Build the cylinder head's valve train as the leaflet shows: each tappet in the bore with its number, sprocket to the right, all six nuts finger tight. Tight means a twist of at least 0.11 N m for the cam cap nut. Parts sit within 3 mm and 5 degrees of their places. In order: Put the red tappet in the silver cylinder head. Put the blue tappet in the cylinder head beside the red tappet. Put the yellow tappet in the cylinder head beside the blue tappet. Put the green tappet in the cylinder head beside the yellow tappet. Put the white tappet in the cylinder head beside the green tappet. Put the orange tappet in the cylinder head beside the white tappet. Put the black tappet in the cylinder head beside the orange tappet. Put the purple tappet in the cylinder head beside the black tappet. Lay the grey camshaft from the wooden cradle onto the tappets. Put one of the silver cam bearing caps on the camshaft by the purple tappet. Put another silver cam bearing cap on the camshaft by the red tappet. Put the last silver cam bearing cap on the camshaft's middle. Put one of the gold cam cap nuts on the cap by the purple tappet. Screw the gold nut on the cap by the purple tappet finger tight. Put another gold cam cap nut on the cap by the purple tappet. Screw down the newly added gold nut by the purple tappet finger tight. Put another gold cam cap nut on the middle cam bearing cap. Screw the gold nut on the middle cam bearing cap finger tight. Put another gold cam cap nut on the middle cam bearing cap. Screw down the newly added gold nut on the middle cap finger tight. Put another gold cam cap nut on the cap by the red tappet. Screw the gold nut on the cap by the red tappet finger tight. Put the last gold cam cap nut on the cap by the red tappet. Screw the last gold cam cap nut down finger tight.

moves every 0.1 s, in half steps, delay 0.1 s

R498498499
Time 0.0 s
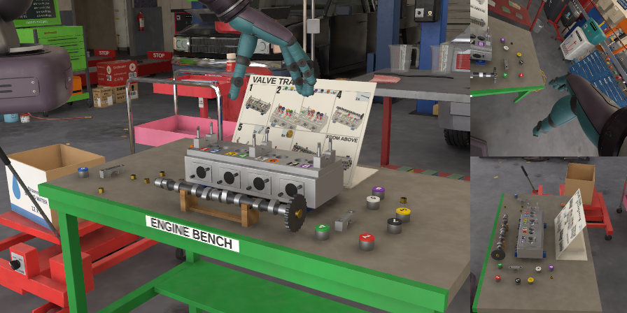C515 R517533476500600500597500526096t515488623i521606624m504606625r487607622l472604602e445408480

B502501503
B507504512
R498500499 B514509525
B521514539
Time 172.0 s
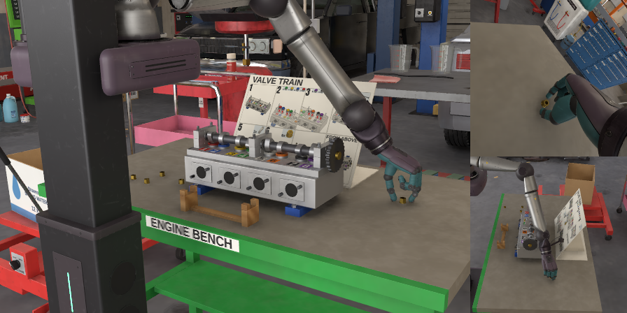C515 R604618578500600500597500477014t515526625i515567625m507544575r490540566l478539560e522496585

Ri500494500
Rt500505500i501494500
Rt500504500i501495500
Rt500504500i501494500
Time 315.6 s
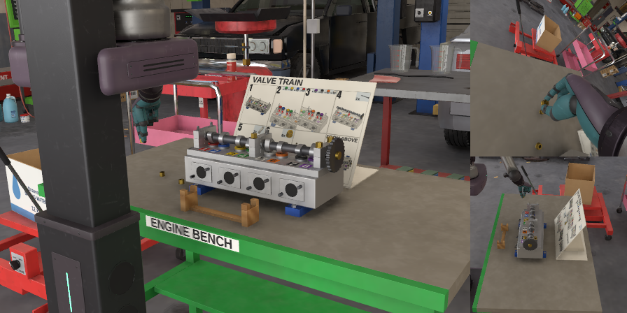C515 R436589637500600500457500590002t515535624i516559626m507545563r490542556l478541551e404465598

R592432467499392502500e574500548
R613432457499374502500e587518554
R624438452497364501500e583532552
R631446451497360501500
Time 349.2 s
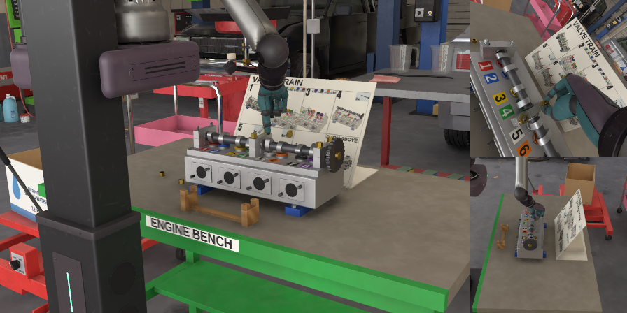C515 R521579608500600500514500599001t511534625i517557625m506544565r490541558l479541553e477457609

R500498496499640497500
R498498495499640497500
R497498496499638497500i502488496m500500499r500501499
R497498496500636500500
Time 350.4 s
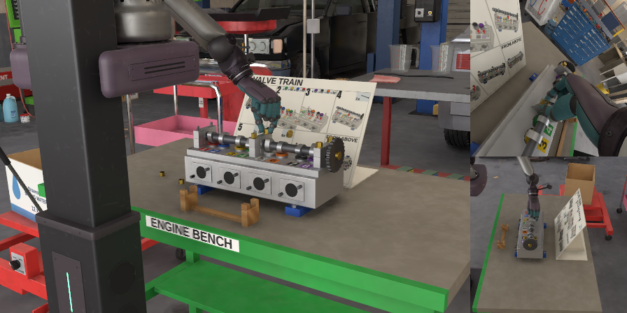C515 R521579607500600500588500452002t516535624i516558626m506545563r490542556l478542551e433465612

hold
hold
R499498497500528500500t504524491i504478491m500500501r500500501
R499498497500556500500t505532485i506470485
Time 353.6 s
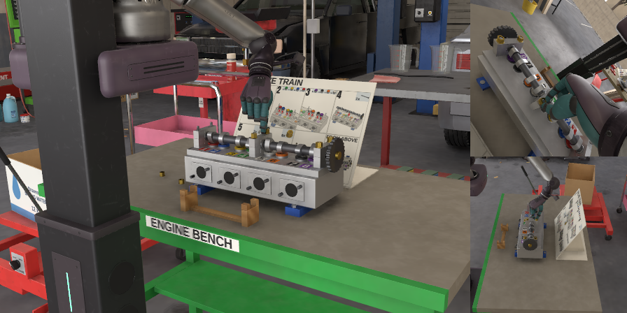C515 R519579608499600500482500402000t516539624i516556625m506545562r489543556l478542551e452476617

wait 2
Rt504515494i503485494
R512496493t500501500i500499500
Rt500498500i500502500
Rt501497500i499504500
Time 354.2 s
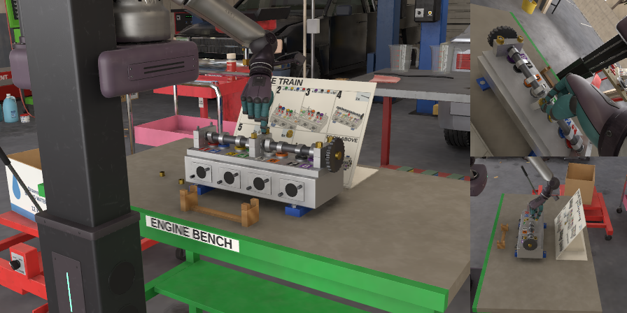C515 R520578608499600500482500402000t515536624i516557625m506545562r489543556l478542551e453476617

Rt502492499i499508499m500500502r500499502l500499501
Rt502492499i499509499m500497504r501497503l501497503
Rt502492500i500508500m500499507r500498506l501498505
Rt500497501i500502501m500500504r500499504
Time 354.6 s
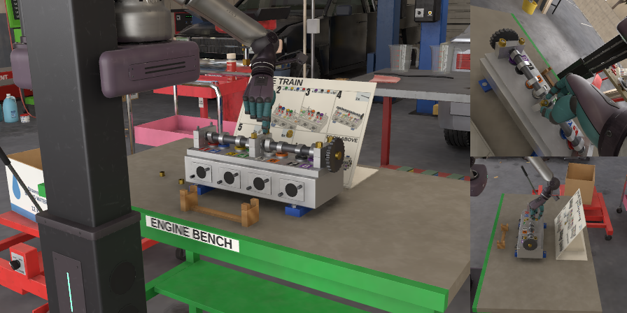C515 R521578607500600500482500402011t516528624i515566625m507543565r490541558l478540553e453476617

Rm500500503r500500503l500500502
Rt499502500m500501504r500500502l500501503
R501498498500498500500r500500502
R501498498500494500500m500501504r500500502
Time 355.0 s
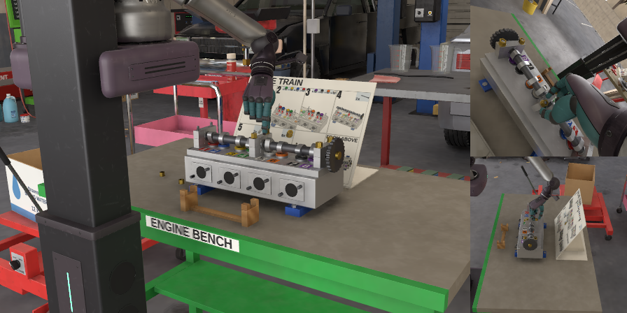C515 R521578607500600500483500402013t515527624i515567626m507543571r490540563l478540557e453476617

R501498498500484500500r500500502l500500502
R499500497500468500500r500500502
R499500497500442500500m500500501r500500502
R502500496500414500500l501499501
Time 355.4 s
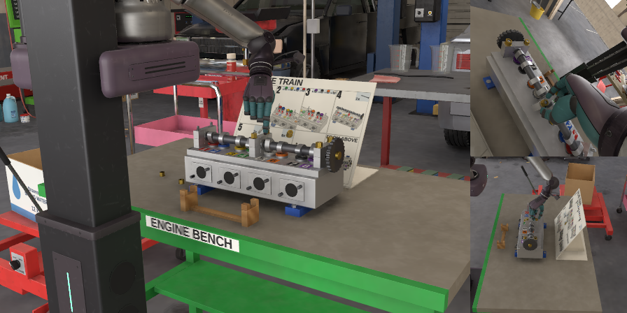C515 R521578607500600500494500400013t515528624i515567626m507544573r490540565l478540559e451476617

R502500496500400500500
R502500496500404500500
R501498498500426500500
hold
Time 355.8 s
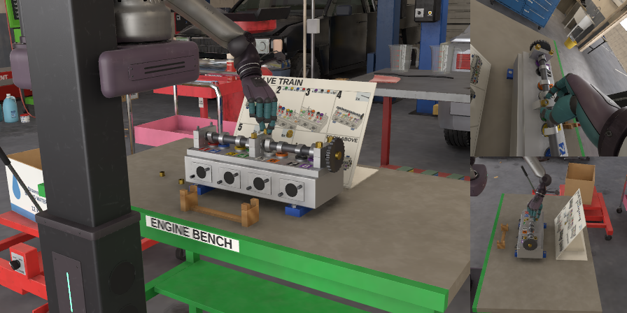C515 R521578607500600500545500411012t515528624i515567626m507544574r490540566l479539560e440472615

R501498498501482498500
hold
hold
hold
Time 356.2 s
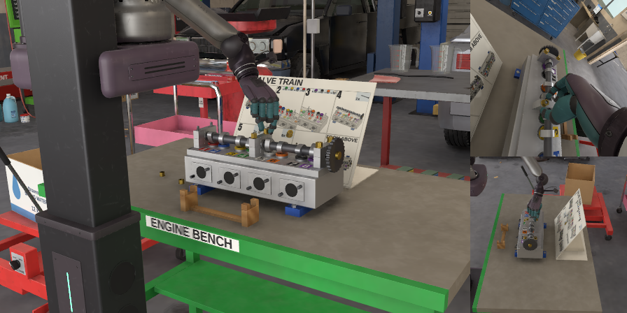C515 R521578607500600500556500417012t515528624i515567626m507544574r490540566l479539560e436471614

R502500496500506500500t500504500i500494500
R502500496500514500500
R502500496500522500500t500504500i500494500
R500498496500524500500t500504500i501493500
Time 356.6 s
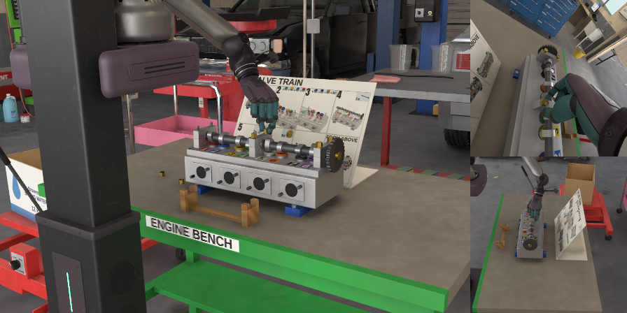C515 R521578607500600500552500415007t515531624i515562626m507544574r490540566l479539560e437471614

R499498497500524500500i501494500
R497498496500524500500t500503500i500498499
R497500496500534500500t500504499i501492497l500500499e517516506
R497500496500544500500t501516494i503480492m500500498r500500498l500500498
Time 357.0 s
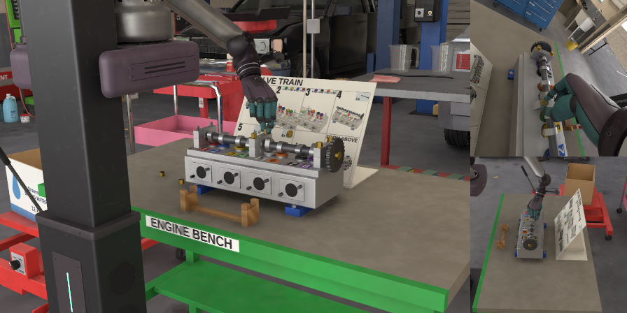C515 R521578607500600500540500408004t515533624i516559626m507544574r490540566l479539560e439472615

R499500497500548500500t503527489i506470486m500500497r500500497l501500497
R500498500502546501500t504530486i507468483
R498498499502538501500m500500497r500500497l501500497
R498498499502532501500i506469484m500500497r500500497
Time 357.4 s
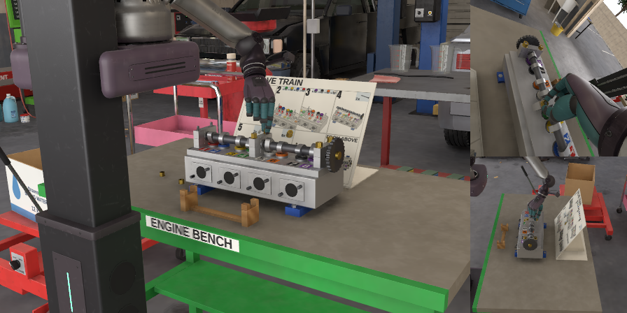C515 R521578607501600500515500401001t513535624i516557625m507544571r490540563l479539557e444475616

R498498499501526503500t507529487m500500497l500500497
R498498499499522502500t508529487m500500497r500500497
R498498499500520500500
R498500499500516500500t509529487m500500497r500501497l500501498
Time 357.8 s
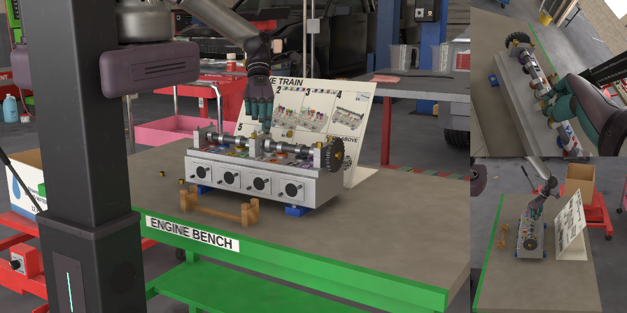C515 R521578607500600499500499400000t511535623i517557626m507544568r490540560l479539554e448476617

R498500499502514501500
R498498499502512501500t511529487m500500497l500501498
R497498501502510501500
R497498501502508501500t512530486m500501498r500501499l500501499
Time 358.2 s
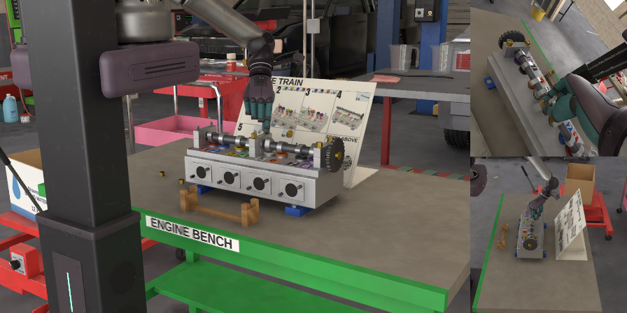C515 R521578607500600499491499400000t511535623i517557625m507544564r490541558l479540552e450476617

R497498501502508501500
hold
R497498501502506501500t513530486r499501499l500501499
hold
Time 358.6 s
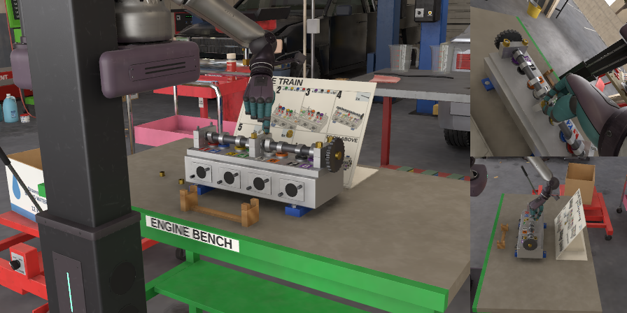C515 R521578607500600499487500401001t511535623i517557626m507545563r490541557l478541551e452476617

R497500501502504501500
R497500501500504500500
R497498501500506500500t514530486r500501500
hold
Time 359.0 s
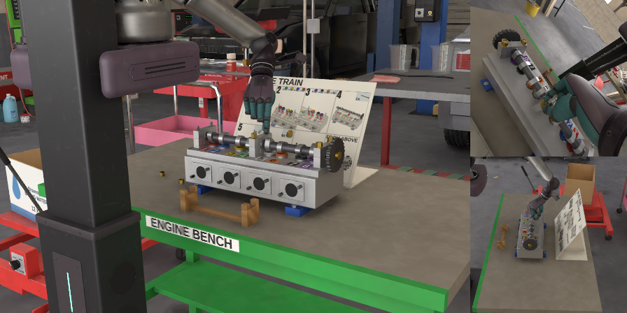C515 R521578607500600499485499401001t511535623i517557626m507545563r490542556l478542551e452476617

R498498499502504501500
Rt514530485
Rt510528486i506471485
hold
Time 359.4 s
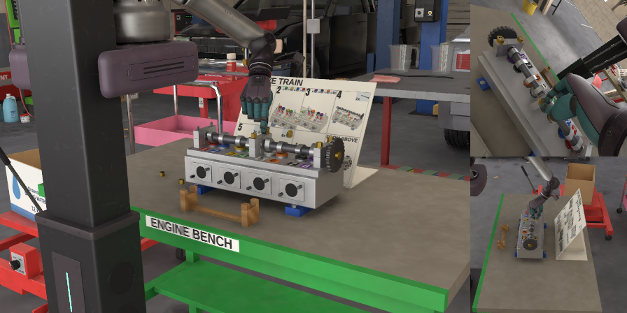C515 R519579608500600499483499401000t517537623i516555625m507545563r490543556l478542551e452476617

Rt507527487i506472486
hold
Rt504514495i503485494
Rt501500500i500500499
R511496496t501498500i500502500
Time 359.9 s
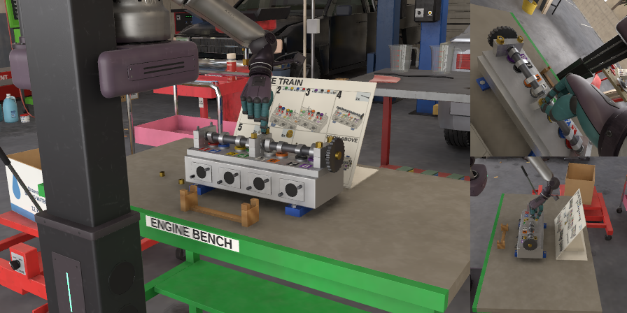C515 R519578608499600499483499402000t517536623i516556625m507545563r490543556l478542551e453476617

Rt501497500i499504500
Rt501493500i499508500m500500502r500499502l500499501
Rt500492500i499508499m500501504r500498504l501498505
R502498496t499493500i499507499m500500505r500499503l500499504
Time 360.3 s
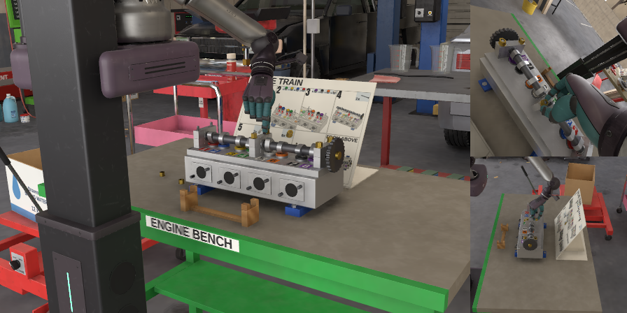C515 R521578607500600500482500402008t517530624i515563626m507545564r490542557l478541551e453476617

Rt499498501i500503500m499498508r500499506l501498504
Ri500500501m499497505l500499504
Rm500499504r500499505l501499504
R500496496t499494500i500505500m500500502l501500503
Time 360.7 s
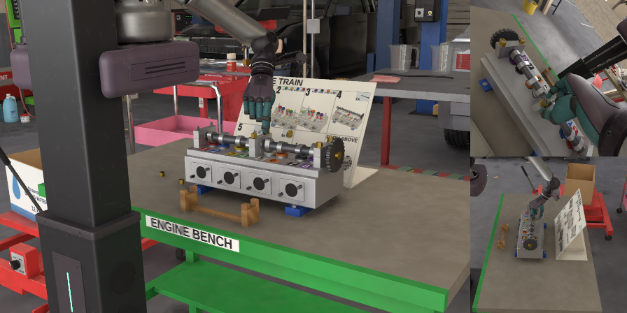C515 R521578607500600500483500402014t516526625i515568626m506543571r490541563l478539557e453476617

R500480496m500500502r500500502
R498462499500498500500m500500502r500500501l500500501
R484450505500486500500t500498500
R466448514500466500500e433464487
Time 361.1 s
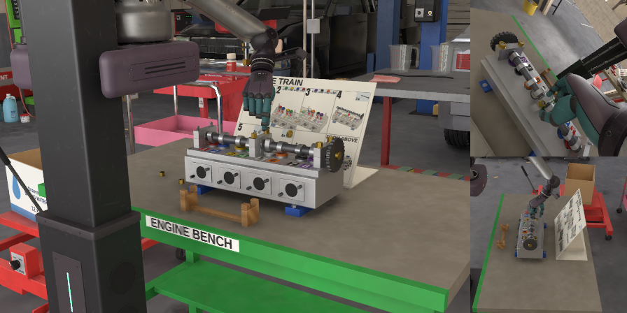C515 R521575607500600500483500401022t515521624i515573625m506543574r490540566l479539559e452474617

R433450532500436500500e385454475
R404454546500408500500e347452458
R386464555500388500500
R379474556500376500500
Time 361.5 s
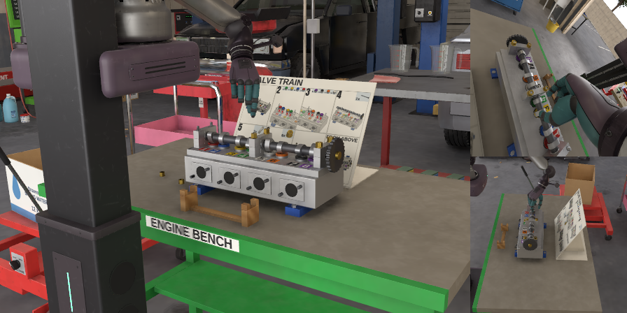C515 R509567613500600500520500402022t515520625i515573625m507543574r490540566l478539559e437467613

R383484556500370500500
R387492553500368500500
R392500551501368498500
R395508551501368498500
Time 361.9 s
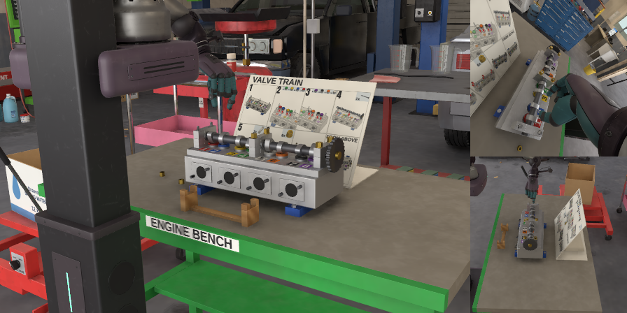C515 R490564623500600500581500442023t515520625i515573625m507543574r490540566l478539559e411458600

R398514548501368498500
R401522547500368500500
R404530546500368500500
R406540545502368501500
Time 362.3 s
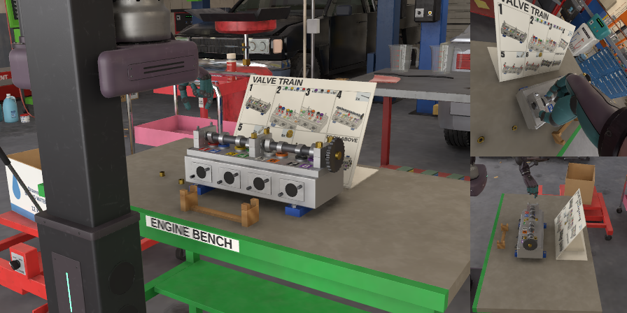C515 R473567632500600499599500514023t515520625i515573625m507543574r490540566l478539559e399452587

R412552543502366501500
R415562541502368501500
R421576537501368503500e539542562
R428588533501368503500
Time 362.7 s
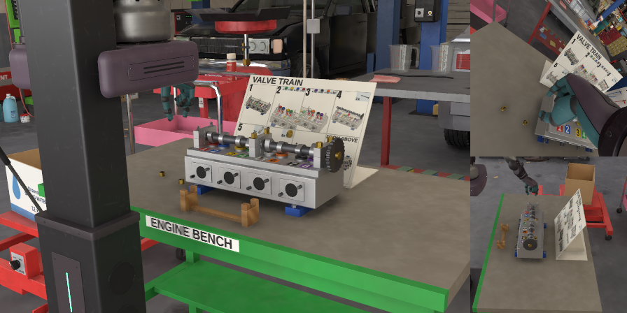C515 R458575639501600499562500578023t515520625i515573625m507543574r490540566l478539559e401451588

R439606528501368503500
R448618523501370503500e548626584
R463628515500376504500e549644578
R475628510500388504500e551652563
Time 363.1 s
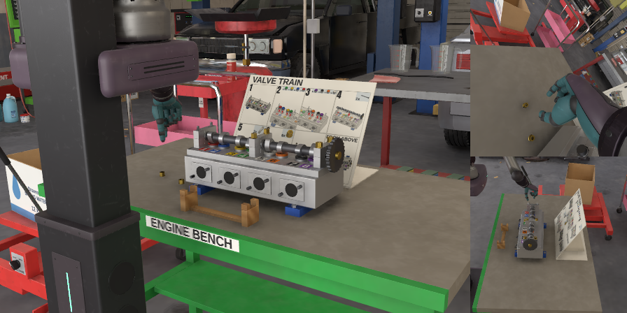C515 R448593645501600500491500600022t515520625i515573625m507543574r490540566l478539559e407464600

R490610502500414504500
R498584499501440503500
R504548497502468501500
R504526497500484500500
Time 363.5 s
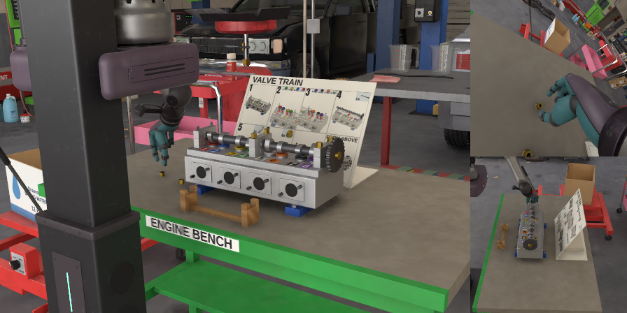C515 R445610646500600500446500584022t515520625i515573625m507543574r490540566l478539559e414486608

R503510499
hold
hold
hold
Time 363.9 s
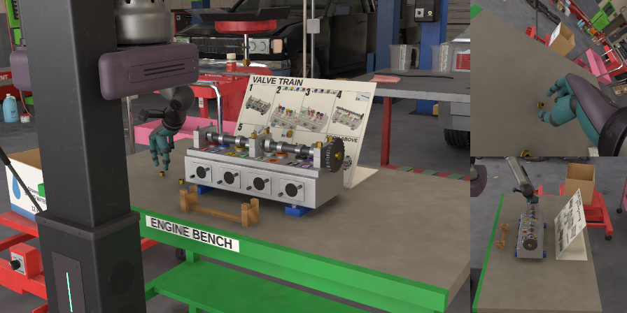C515 R445612646500600500442500581022t515520625i515573625m507543574r490540566l478539559e416489609

hold
R501510498500498500500t500505500i500495500
R503520499500494500500t500506499i500495499
R503528499500492500500t500505500i500496500
R503528499t500505499i500496499
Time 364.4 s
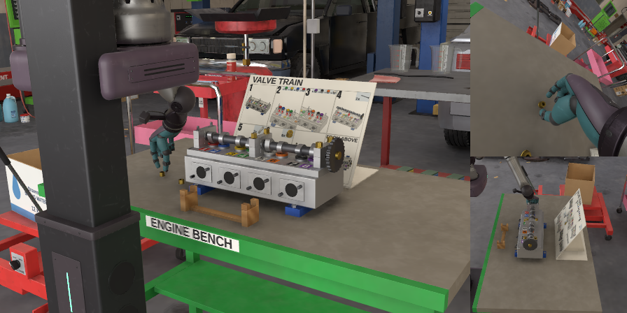C515 R445614646500600499440501580016t515525624i515569625m507543574r490540566l478539559e416490610

R501520498502496501500t500499500i500501500
R501512498t501504499i501495499m500500499
Rt500498500i500502500m500501500
Rt500504499i500496499m500500499
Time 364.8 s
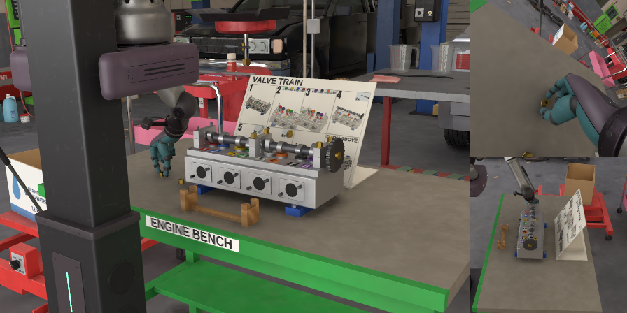C515 R445618646500600500439500579012t515527624i516566625m507543574r490540566l478539559e418494610

Rt501508498i501493498m500500497r500500497l501500497
Rt501513497i501488497
Rm500500497r500500497
Rt499491502i499508502m500500502r500500502l500500502
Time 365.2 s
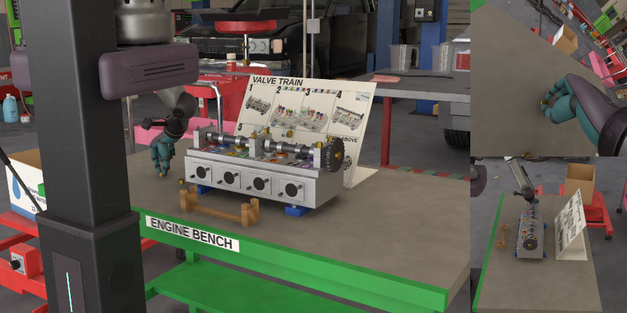C515 R445618646500600500439500579002t516535622i516560623m507543571r490540563l479539557e418494610

Rt499489503i499510503r500500502l500500502
Rt500497501i500504501m499500503r500500503l500500502
R499500497t500507499i500494499m500500499r500500499l500501499
Rt500507500i500495500m500500501r500500501l500500501
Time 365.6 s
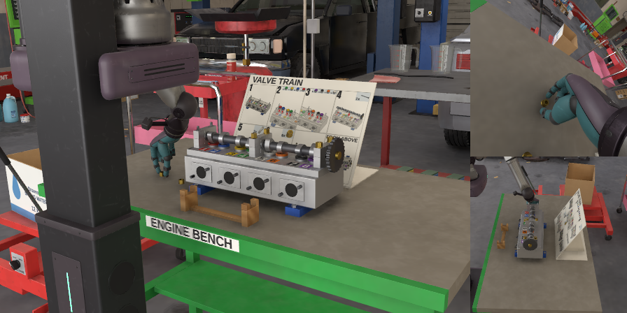C515 R445618646500600500439500579012t515528624i516567625m506543573r490540565l479539559e418494610

hold
R502500496t500501501i500499501
Rt500503500i500496500
Rt500504500i500495500
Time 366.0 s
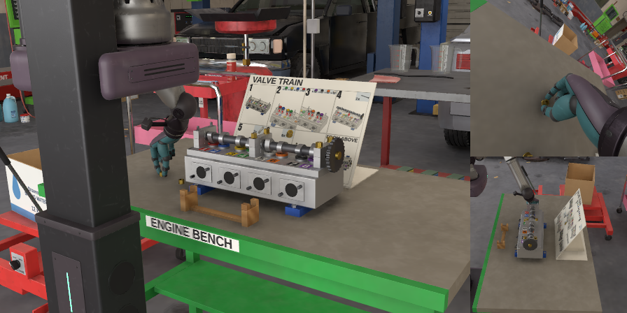C515 R445618646500600500439500579004t515534624i516563625m507543574r490540566l479539560e418495610

Rt500505500i501495500
R501490498500498500500t500503499i500497499
R502474496500492500500t500507497i501493497m500500498r500500498l500500498
R509452495500472500500t501511496i502489496m500500497r500500497l501500497
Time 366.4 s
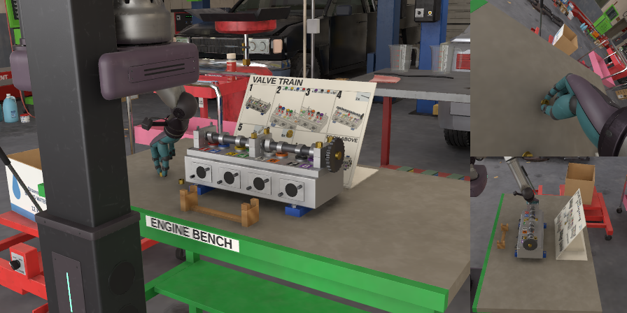C515 R445617646500600500438500579002t515535625i515561626m507543574r490540566l479539560e418494610

R521434493500442500500e513476506
R535424488500410500500m500500497r500500497l501501497e520490510
R546420485500384500500m500500497r500500497
R552422481500368500500m500500497l501501498
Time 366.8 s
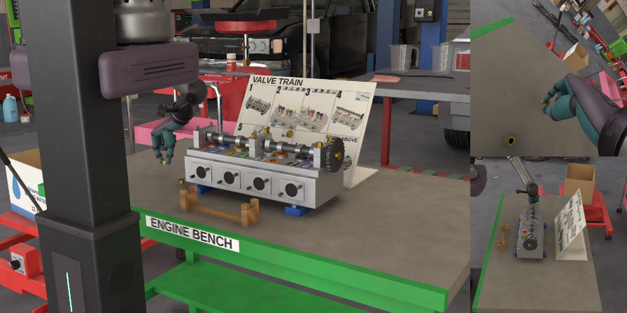C515 R449607645500600501415500553001t515536624i516560625m507543570r490540562l479539556e420491611

R554424480498360499500m500500497r500500497l500500498
R547440481497382501500e521522508
R531462486497424501500m500500497r500501497l500500498
hold
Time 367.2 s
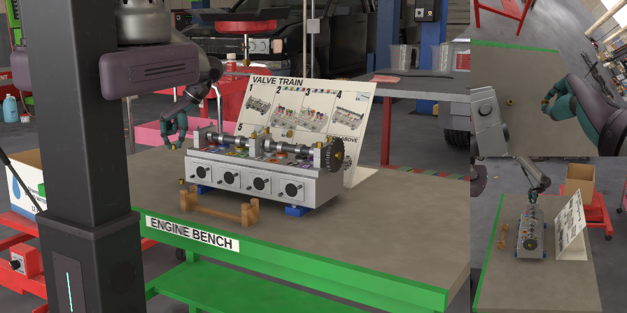C515 R457596643500600501401500484001t515536624i516560625m507544567r490540559l479540554e424492613

Rt502510497m500500497r500501498l500501498
hold
hold
R506490496500482500500m500501499r499501499l500501499
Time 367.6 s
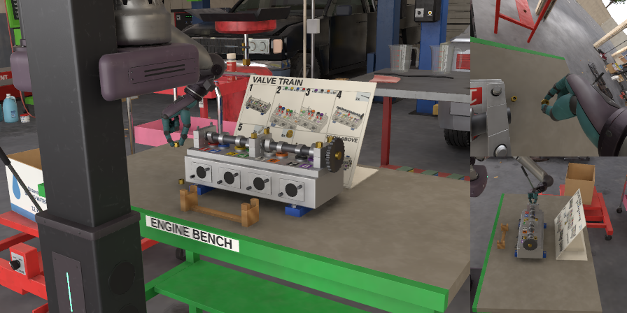C515 R458595642500600500403500475001t515536624i516560625m507544564r490541557l478541552e424493613

R512482493500462500500
R521472490500440500500
R528466489500424500500r500502499
R536456486500400500500
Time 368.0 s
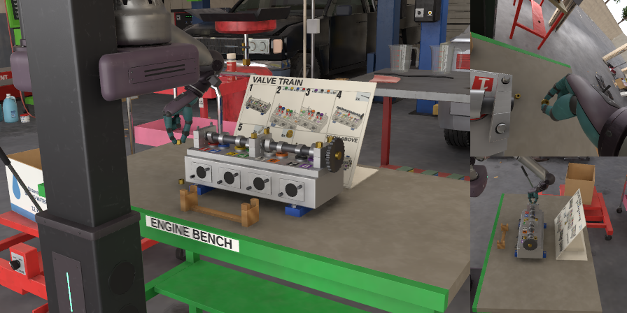C515 R460592641500600500411500454001t516536624i516560625m507545563r490542556l478542551e424494613

R546448485500380500500
R552442481498366499500e451512478
R556438481498360499500e430512465
R559438480499358497500
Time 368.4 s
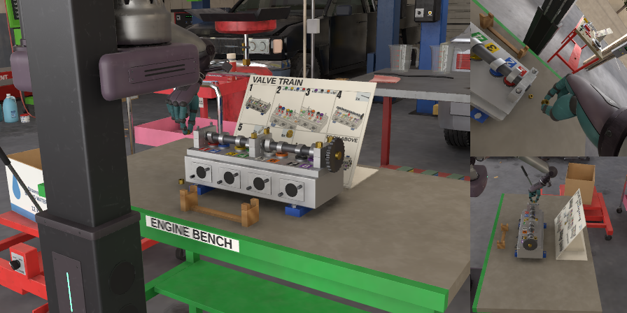C515 R468584639500600500459500409001t516536624i516560625m507545563r490543556l478542551e420495611

R564438478498362499500
R565444476498376499500
R563454477498392499500
R552478481499418497500
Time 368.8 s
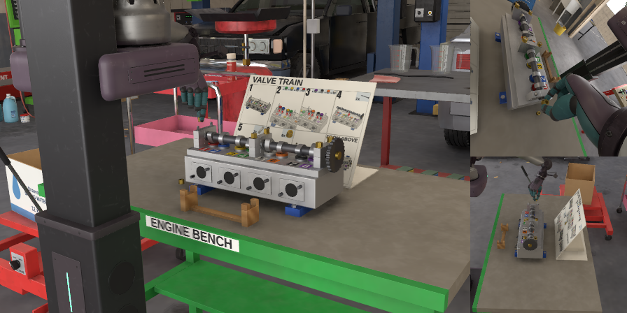C515 R478574636499600500533500405001t516536624i516560625m507545563r490543556l478542551e407495604

R536498486499440497500e466510474
R521508490501466498500e479518483
R510506494501484498500e487514489
R504502496
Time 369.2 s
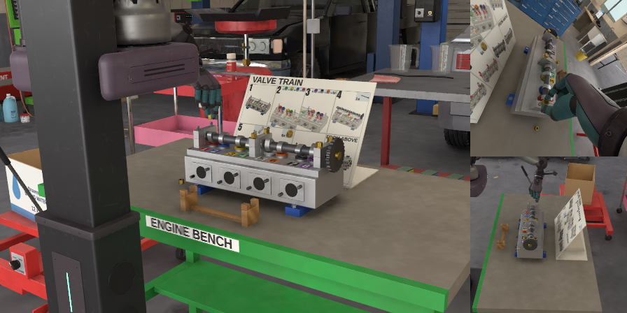C515 R483574634500600499562500421001t516536624i516560625m507545563r490543556l478542551e401495600

hold
hold
R501504498
R498508499
R498508499
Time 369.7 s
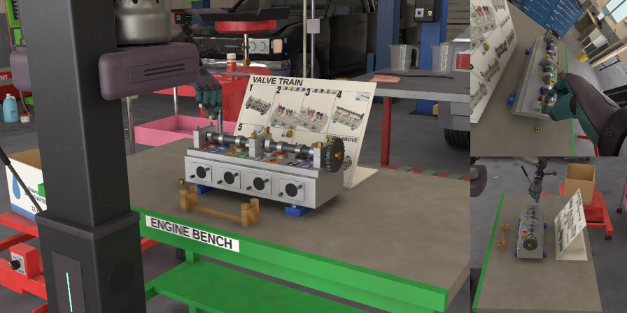C515 R484574634500600500562500422001t516536624i516560625m507545563r490543556l478542551e400496599

R499504497
hold
hold
R501502498
R501506498
